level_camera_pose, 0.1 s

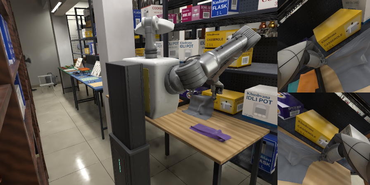R 549 436 1261, -7 100 1, 84 5 54, 0, tips 17 41 136, 19 53 135, 7 49 68, -11 47 60. L 421 460 1448, -2 100 -7, -84 -5 -53, 0, tips 19 -53 133, 17 -67 135, 7 -49 67, -11 -47 60. Base. Camera 597, -2 28 96, 100 6 0
R637609565493600501584505554000t500500500i500500500m500500500r500500500 L605615612498600493416495447000t500500500i500500500m500500500r500500500 B500500500

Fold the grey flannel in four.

R640612567495600502584503554000t503526490i504480490r500499500 L607618614501600494416497447000t501486493i503517494m500500501r500501500
